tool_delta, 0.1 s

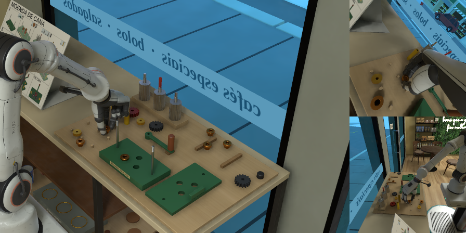R -187 1137 1567, 0 100 0, 30 0 96, 20, tips 22 45 176, 34 87 178, 9 86 178, -14 57 89, -30 56 81. Base. Camera 1176, 3 57 82, 100 -5 0

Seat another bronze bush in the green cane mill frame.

R500500499500500500485t500513497i499493498m500492497r500500496l501501497 B500500500
